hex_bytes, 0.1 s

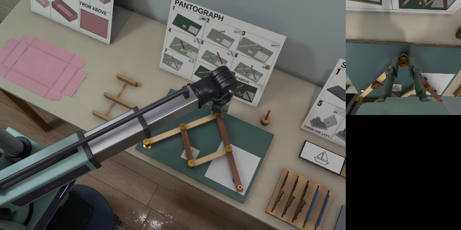R 107 1170 520, 0 100 0, 92 0 -39, 23. Base. Camera 1239, -5 92 40, 100 5 0

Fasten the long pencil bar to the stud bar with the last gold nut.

80080080080080053C99A800800800
